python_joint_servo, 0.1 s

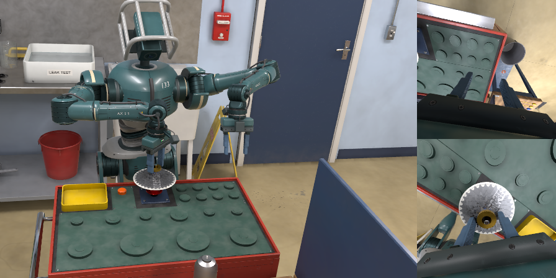R joints 101 26 -90 99 100 -93 -146, 440 -63 1084, 1 1 -100, 64 -77 0, 50. L joints 128 52 -116 110 102 -77 43, 468 227 1126, 26 -4 -97, 18 98 1, 61. Torso joints 437. Base. Camera 1816 -495 1898, -82 37 -43, 37 92 9
right.servo_j([1.767, 0.448, -1.562, 1.721, 1.750, -1.627, -2.553])
right.gripper.move(0.050)
left.servo_j([2.230, 0.907, -2.018, 1.923, 1.783, -1.339, 0.758])
left.gripper.move(0.061)
torso.move(0.437)
base.move(0.000, 0.000, 0.000)

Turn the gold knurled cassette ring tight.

right.servo_j([1.754, 0.442, -1.546, 1.717, 1.738, -1.644, -2.748])
